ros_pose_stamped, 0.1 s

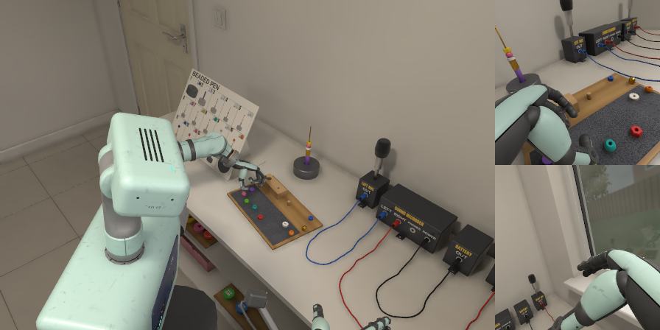R 433 -112 438, 36 82 -44, 93 -30 21, 81, tips 13 -10 103, 18 89 104, 3 90 105. L 232 575 69, 26 -51 -82, -90 -44 0, 17, tips 14 -19 90, 14 -60 91, 5 -37 62. Base. Camera 318 -456 981, -8 78 -62, 99 10 0
right_pose: {position: {x: 0.4330, y: -0.1115, z: 0.4380}, orientation: {x: -0.651, y: -0.545, z: -0.473, w: 0.233}}
right_gripper: {position: 0.0806}
right_thumb: {thumb_x: 0.0126, thumb_y: -0.0103, thumb_z: 0.1033}
right_index: {index_x: 0.0178, index_y: 0.0890, index_z: 0.1043}
right_middle: {middle_x: 0.0034, middle_y: 0.0896, middle_z: 0.1053}
left_pose: {position: {x: 0.2316, y: 0.5752, z: 0.0686}, orientation: {x: 0.811, y: -0.503, z: 0.255, w: 0.157}}
left_gripper: {position: 0.0173}
left_thumb: {thumb_x: 0.0143, thumb_y: -0.0186, thumb_z: 0.0902}
left_index: {index_x: 0.0140, index_y: -0.0603, index_z: 0.0915}
left_middle: {middle_x: 0.0053, middle_y: -0.0366, middle_z: 0.0623}
base: {forward: 0.0000, left: 0.0000, turn_left: 0.000}

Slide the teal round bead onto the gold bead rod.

right_pose: {position: {x: 0.4330, y: -0.1115, z: 0.4380}, orientation: {x: -0.652, y: -0.545, z: -0.473, w: 0.233}}
left_pose: {position: {x: 0.2271, y: 0.5630, z: 0.0499}, orientation: {x: 0.799, y: -0.520, z: 0.252, w: 0.165}}
left_gripper: {position: 0.0172}
left_thumb: {thumb_x: 0.0143, thumb_y: -0.0185, thumb_z: 0.0902}
left_middle: {middle_x: 0.0053, middle_y: -0.0366, middle_z: 0.0616}
